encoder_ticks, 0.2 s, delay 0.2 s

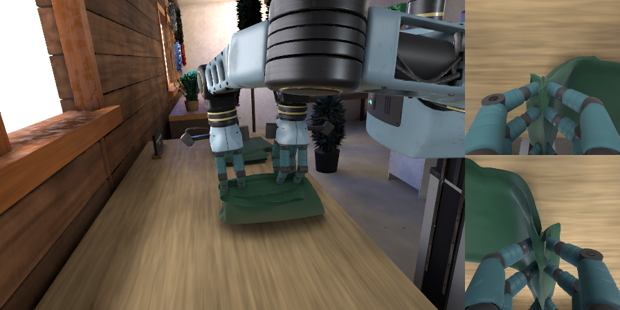R joints 91 8 -90 110 87 -89 0, 326 64 154, 8 2 -100, -22 98 0, 3, tips 19 -11 129, 19 8 128, -19 7 128, -19 -9 128. L joints 103 32 -105 101 -77 82 -12, 446 91 154, -7 -1 -100, 21 -98 0, 4, tips 18 11 128, 19 -9 128, -19 -9 128, -19 8 128. Torso joints 682. Base. Camera 359 672 412, 13 -94 -31, -99 -12 -6
3088,2133,1021,3304,3032,1033,2052,3,19,-11,129,19,8,128,-19,7,128,-19,-9,128,3222,2412,859,3195,1176,2976,1915,4,18,11,128,19,-9,128,-19,-9,128,-19,8,128,682,0,0,2048

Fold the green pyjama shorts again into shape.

3098,2175,1039,3332,3053,1015,2038,0,19,6,120,19,-15,114,-19,-17,113,-19,16,113,3228,2373,877,3159,1196,2989,1920,0,19,-5,121,19,16,114,-19,16,114,-19,-16,114,682,0,0,2048
